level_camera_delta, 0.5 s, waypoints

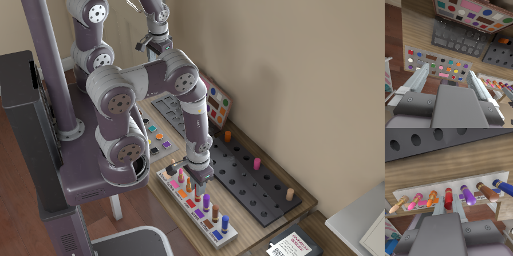R 10 1174 901, -1 100 0, 57 0 -82, 20. L -118 1006 1310, 0 100 0, 64 0 -77, 94. Base. Camera 1260, 0 71 71, 100 1 0

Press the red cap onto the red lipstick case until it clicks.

R499504500500500500480 L499500500
